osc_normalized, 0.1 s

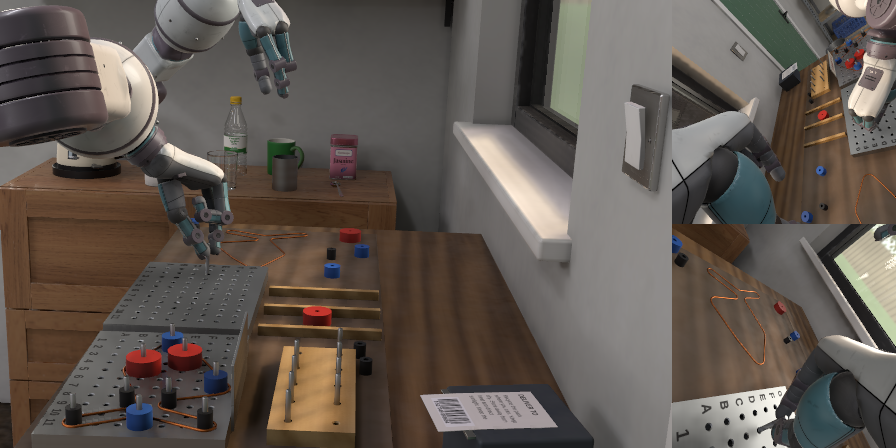R 585 44 76, 27 -16 -95, 73 67 9, 0, tips 21 48 153, 25 69 155, 9 55 79. L 665 271 299, 19 6 -98, -45 89 -4, 33, tips 21 -21 153, 22 -95 155, 8 -54 93. Camera 770 -1279 463, 1 97 -25, 100 0 4

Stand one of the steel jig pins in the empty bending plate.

[-0.004, -0.006, -0.027, 0.000, 0.000, 0.000, 1.00, 0.000, 0.000, 0.000, 0.000, 0.000, 0.000, 0.000, 0.000, 0.000, 0.000, 0.000, 0.000, 0.000, 0.000, 0.000, 0.45, 0.000, 0.000, 0.000, 0.000, 0.000, 0.000, 0.000, 0.000, 0.000]
